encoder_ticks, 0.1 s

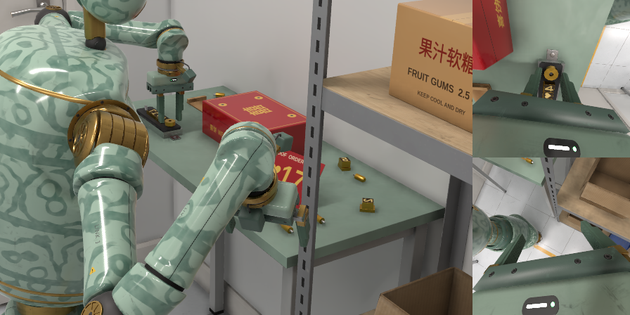R joints -9 57 65 134 -123 137 -75, 324 -387 980, 32 43 -84, 80 -60 0, 110. L joints 99 98 -91 121 -124 104 -92, 367 467 851, -2 -1 -100, -99 -13 2, 37. Torso joints 208. Base. Camera -57 -1398 1581, 28 87 -40, 95 -30 2
1945,2698,2788,3578,652,3612,1193,110,3179,3160,1017,3422,638,3229,1002,37,208,0,0,2048

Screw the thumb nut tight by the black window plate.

1945,2698,2788,3578,652,3611,1193,110,3173,3161,1023,3426,638,3226,1331,37,208,0,0,2048
